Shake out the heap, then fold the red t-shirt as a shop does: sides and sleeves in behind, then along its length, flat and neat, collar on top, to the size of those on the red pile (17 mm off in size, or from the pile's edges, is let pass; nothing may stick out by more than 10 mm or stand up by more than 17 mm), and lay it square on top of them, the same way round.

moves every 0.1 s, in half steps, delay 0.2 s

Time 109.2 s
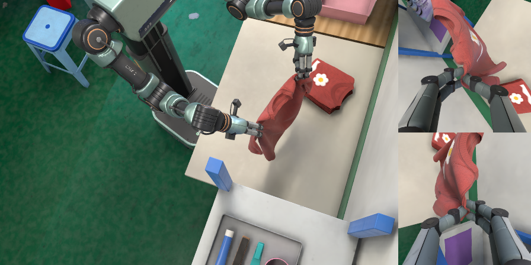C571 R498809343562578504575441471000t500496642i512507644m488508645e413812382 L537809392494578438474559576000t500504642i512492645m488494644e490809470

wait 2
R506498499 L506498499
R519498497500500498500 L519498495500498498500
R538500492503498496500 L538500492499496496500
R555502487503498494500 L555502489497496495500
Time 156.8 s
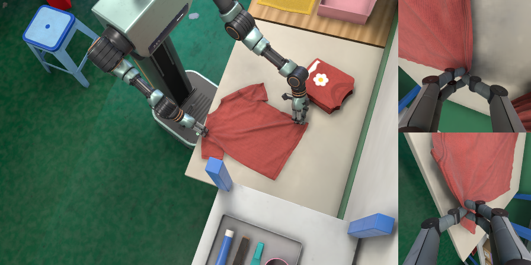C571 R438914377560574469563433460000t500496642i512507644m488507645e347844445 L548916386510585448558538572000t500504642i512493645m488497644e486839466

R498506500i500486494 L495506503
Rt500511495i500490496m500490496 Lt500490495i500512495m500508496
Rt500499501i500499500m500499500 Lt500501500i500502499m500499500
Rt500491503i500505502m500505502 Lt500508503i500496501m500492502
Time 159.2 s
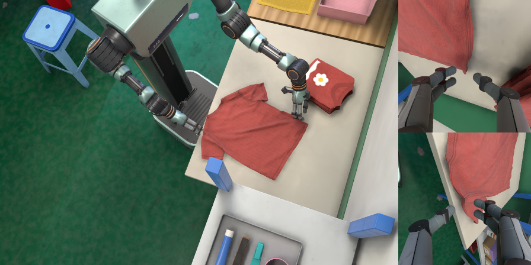C571 R429909379559575470565434462034t500474646i512525646m488525647e338839447 L548907392512587452552536577031t500525645i512477647m488477647e481844471

R506456475486474522500t500499500i500501500m500501500 L492466511504490503500
R506456473486474524500 L492470513506490503500
R507456471488476524500 L492470515506492503500
R508458473488476524500 L493470515506492501500
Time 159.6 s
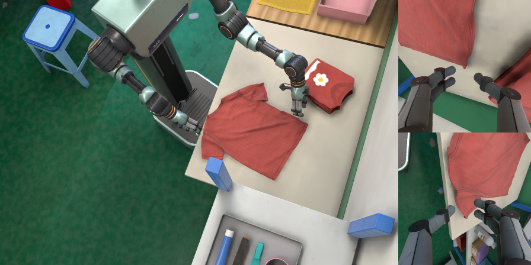C571 R429901376551581473579443479035t500474646i512525646m488525647e341841444 L547900395514589456546534582034t500526645i512476647m488475647e478846472

R510466475488474524500 L492472513506492501500
R512470476491472521500 L492470513508492503500
R512474478493470515500 L492472515508492503500i500499500
R514476478494468513500 L492470513506492503500
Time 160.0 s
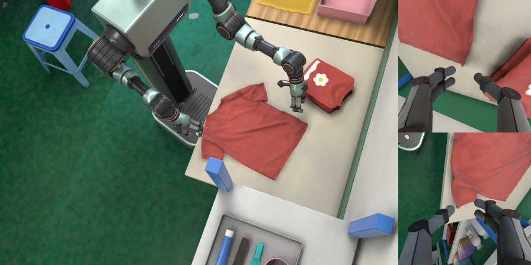C571 R431893370541588474591458500036t500473646i512526647m488526647e349847438 L545894398516591461540530587034t500526645i512476647m488475647e476846472

R516478478494468513500 L492472515506492503500
R520478479496468513500 L492474515508490503500
R522480477496468513500 L491476517508490503500
R524482478496470512500 L493476515506492501500
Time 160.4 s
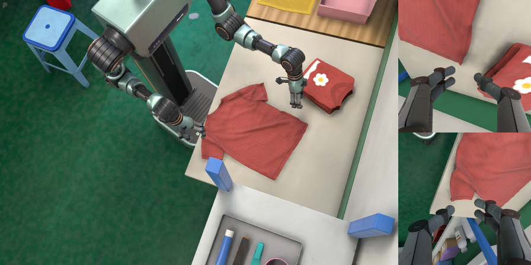C571 R434888365536591479592468523036t500473646i512526647m488526647e353852427 L544888400516593466534527590034t500526645i512475647m488475647e475846471

R526480478496468512500 L491476517506492501500
R526480478496468513500 L489476516508492503500
R528482478496468513500 L491476517508492503500t500501500
R532486479496468513500 L493478515506492503500
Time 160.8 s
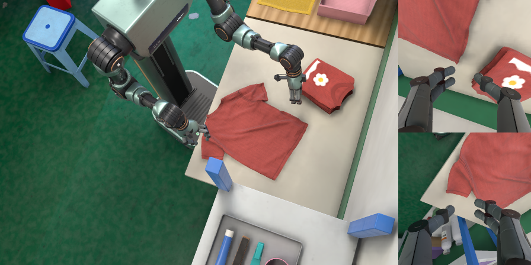C571 R439884360532593484587478545036t500473646i512526647m488526647e362856416 L543883404517595472527523593034t500526645i512475647m488475647e474847470

R534488479494468511500 L492480515506492503500
R534488479494468511500 L492484515506492503500
R534490479496468513500 L492484513506494501500
R531492481496472512500 L494488509504496501500
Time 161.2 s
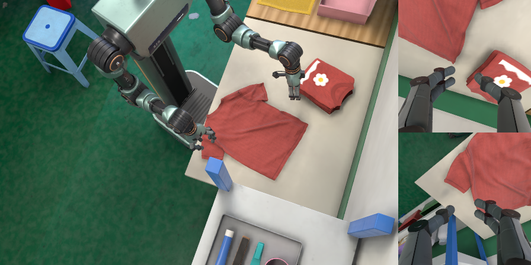C571 R446881355526596488575488565036t500473646i512526647m488526647e374857408 L541879407516596478521519596035t500527645i512475647m488475647e473846469

R529494484496476510500 L497492506502498500500
R520496491497484508500
R513498494497490504500
hold
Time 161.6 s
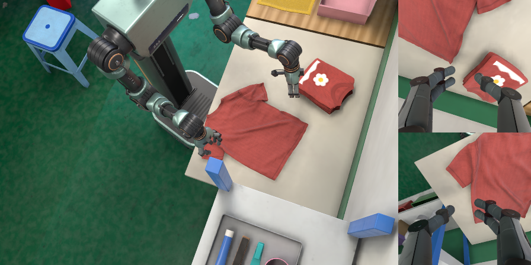C571 R453880350520598491560496580036t500473646i512526647m488526647e386856403 L540877409516597481517516597035t500527645i512475647m488475647e473846469

L498498502
hold
hold
B500500499
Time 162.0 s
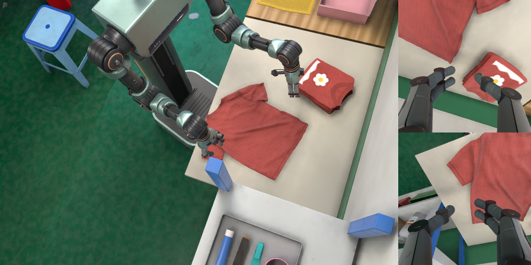C571 R454880349518598491556497583036t500473646i512526647m488526647e388855402 L540877409516597481518516597035t500527645i512475647m488475647e473846469

B502501492
B506503478
B511504461
B515505447
